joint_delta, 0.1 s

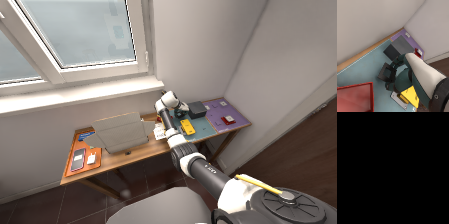R joints 43 -4 60 -39 -91 75, 599 -298 58, 0 0 -100, 23 -97 0, 52, tips 15 14 124, 24 81 125, 6 80 125, -10 42 56, -22 41 51. Torso joints 306. Base. Camera 104 -29 647, 66 -24 -71, -32 -95 2

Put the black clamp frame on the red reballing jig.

R462507576525529398485t501509499i500497500m500495499r500500500l501499501 B500500500
